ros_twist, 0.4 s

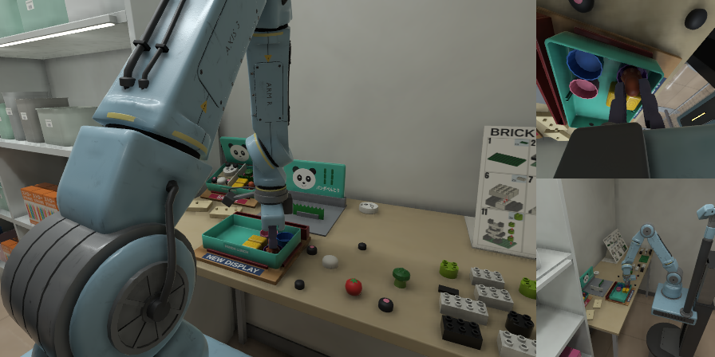R 436 43 59, 0 0 -100, -87 -50 0, 17. Base. Camera -58 -221 367, 84 46 -30, 47 -88 -3

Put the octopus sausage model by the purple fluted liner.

twist: {linear: {x: 0.000, y: 0.000, z: -0.025}, angular: {x: 0.00, y: 0.00, z: 0.00}}
gripper: {position: 0.010}
cmd_vel: {linear: {x: 0.000, y: 0.000}, angular: {z: 0.000}}
